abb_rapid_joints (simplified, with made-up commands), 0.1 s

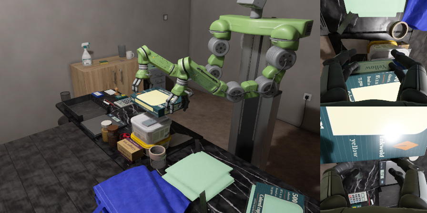R joints 37 8 71 45 116 164 75, 499 -463 276, 15 8 -99, 99 -2 15, 78, tips 18 -47 147, 18 47 147, -18 46 147, -18 -46 147. L joints -38 18 51 57 112 156 -31, 507 -133 276, 15 -11 -98, 99 -2 15, 79, tips 18 48 147, 18 -47 147, -18 -48 146, -18 48 147. Torso joints 691. Camera 1355 754 867, -58 -70 -43, -77 64 -1
T_ROB_R: MoveAbsJ [36.9,7.5,70.8,44.6,116.2,163.6,75.4], v10, fine, tool0;
T_ROB_R: g_MoveTo 77.5;
T_ROB_R: Set_thumb [18.1,-46.6,146.7];
T_ROB_R: Set_index [18.4,46.9,146.9];
T_ROB_R: Set_middle [-18.4,46.5,146.8];
T_ROB_R: Set_ring [-18.4,-46.5,146.8];
T_ROB_L: MoveAbsJ [-38.0,17.8,51.5,57.4,112.1,156.4,-31.2], v10, fine, tool0;
T_ROB_L: g_MoveTo 79.3;
T_ROB_L: Set_thumb [18.4,47.9,146.7];
T_ROB_L: Set_index [18.4,-47.3,146.6];
T_ROB_L: Set_middle [-18.4,-47.7,146.4];
T_ROB_L: Set_ring [-18.4,48.0,147.0];
Set_torso [691.2];

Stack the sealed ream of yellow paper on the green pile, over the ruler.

T_ROB_R: MoveAbsJ [30.3,4.4,73.4,46.3,115.8,165.5,81.2], v400, fine, tool0;
T_ROB_R: g_MoveTo 77.0;
T_ROB_R: Set_thumb [21.5,-43.0,145.7];
T_ROB_R: Set_index [18.4,49.4,146.0];
T_ROB_R: Set_middle [-18.4,46.8,146.4];
T_ROB_R: Set_ring [-18.4,-46.8,146.4];
T_ROB_L: MoveAbsJ [-32.9,14.5,56.0,57.4,113.3,158.1,-36.9], v300, fine, tool0;
T_ROB_L: g_MoveTo 79.6;
T_ROB_L: Set_thumb [18.4,48.0,146.8];
T_ROB_L: Set_index [18.4,-46.8,146.6];
T_ROB_L: Set_middle [-18.4,-51.4,145.7];
T_ROB_L: Set_ring [-18.4,50.9,145.6];
